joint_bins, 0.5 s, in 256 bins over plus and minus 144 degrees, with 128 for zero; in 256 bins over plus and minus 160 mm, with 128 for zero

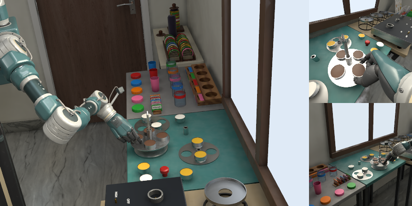R joints 31 55 -71 118 5 -94 158, 466 -247 866, 52 12 -85, 14 -99 -5, 29, tips 15 15 124, 15 73 125, 7 45 62, -10 42 56, -22 42 51. Torso joints 784. Base. Camera 125 -1631 1745, 26 85 -46, 94 -34 -9

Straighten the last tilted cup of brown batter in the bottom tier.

128 128 128 128 128 128 128 92 127 117 129 127 138 129 128 128 128 128 128 128 128 128 128 128 128 128 128
